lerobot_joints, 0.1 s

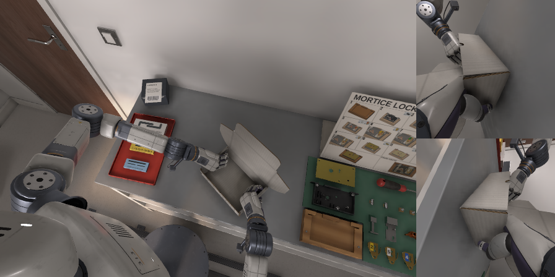R joints -5 30 -19 117 35 -42 -70, 494 -159 31, 74 -12 -66, 17 99 2, 4, tips 20 38 123, 21 56 123, 4 57 124, -13 58 121, -27 60 108. L joints 50 44 -87 107 23 -23 -25, 523 58 29, 74 -8 -67, 12 99 2, 4, tips 16 -37 123, 20 -55 123, 4 -56 124, -13 -56 121, -27 -58 109. Torso joints 777. Base. Camera 246 -159 946, 31 31 -90, 65 -76 -4
{"right_j1.pos": -4.7, "right_j2.pos": 30.1, "right_j3.pos": -19.5, "right_j4.pos": 117.1, "right_j5.pos": 34.9, "right_j6.pos": -41.9, "right_j7.pos": -70.3, "right_grip.pos": 4, "right_thumb_x.pos": 19.7, "right_thumb_y.pos": 37.8, "right_thumb_z.pos": 123.1, "right_index_x.pos": 21.5, "right_index_y.pos": 56.2, "right_index_z.pos": 123.3, "right_middle_x.pos": 3.6, "right_middle_y.pos": 57.3, "right_middle_z.pos": 123.8, "right_ring_x.pos": -12.7, "right_ring_y.pos": 58.1, "right_ring_z.pos": 120.7, "right_little_x.pos": -27.4, "right_little_y.pos": 59.7, "right_little_z.pos": 108.4, "left_j1.pos": 50.0, "left_j2.pos": 44.4, "left_j3.pos": -86.6, "left_j4.pos": 106.7, "left_j5.pos": 23.2, "left_j6.pos": -22.6, "left_j7.pos": -24.6, "left_grip.pos": 4, "left_thumb_x.pos": 15.7, "left_thumb_y.pos": -36.6, "left_thumb_z.pos": 123.5, "left_index_x.pos": 19.6, "left_index_y.pos": -55.2, "left_index_z.pos": 123.2, "left_middle_x.pos": 4.0, "left_middle_y.pos": -56.0, "left_middle_z.pos": 123.6, "left_ring_x.pos": -12.6, "left_ring_y.pos": -56.4, "left_ring_z.pos": 120.7, "left_little_x.pos": -27.3, "left_little_y.pos": -57.9, "left_little_z.pos": 109.3, "t1.pos": 777.2, "forward.pos": 0.0, "left.pos": 0.0, "turn_left.pos": 0.0}

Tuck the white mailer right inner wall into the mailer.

{"right_j1.pos": -3.0, "right_j2.pos": 32.3, "right_j3.pos": -20.8, "right_j4.pos": 115.8, "right_j5.pos": 38.6, "right_j6.pos": -43.0, "right_j7.pos": -71.1, "right_grip.pos": 0, "right_thumb_x.pos": 18.9, "right_thumb_y.pos": 67.3, "right_thumb_z.pos": 108.6, "right_index_x.pos": 20.4, "right_index_y.pos": 44.8, "right_index_z.pos": 118.3, "right_middle_x.pos": 4.6, "right_middle_y.pos": 52.1, "right_middle_z.pos": 121.4, "right_ring_x.pos": -12.3, "right_ring_y.pos": 56.0, "right_ring_z.pos": 119.9, "right_little_x.pos": -27.2, "right_little_y.pos": 60.2, "right_little_z.pos": 109.0, "left_j1.pos": 53.1, "left_j2.pos": 44.2, "left_j3.pos": -90.1, "left_j4.pos": 104.9, "left_j5.pos": 28.3, "left_j6.pos": -19.4, "left_j7.pos": -25.9, "left_grip.pos": 0, "left_thumb_x.pos": 19.6, "left_thumb_y.pos": -67.0, "left_thumb_z.pos": 108.8, "left_index_x.pos": 19.6, "left_index_y.pos": -45.8, "left_index_z.pos": 118.8, "left_middle_x.pos": 4.6, "left_middle_y.pos": -51.6, "left_middle_z.pos": 120.8, "left_ring_x.pos": -11.8, "left_ring_y.pos": -54.8, "left_ring_z.pos": 119.8, "left_little_x.pos": -27.1, "left_little_y.pos": -57.9, "left_little_z.pos": 109.0, "t1.pos": 774.8, "forward.pos": -0.1, "left.pos": 0.1, "turn_left.pos": 0.0}
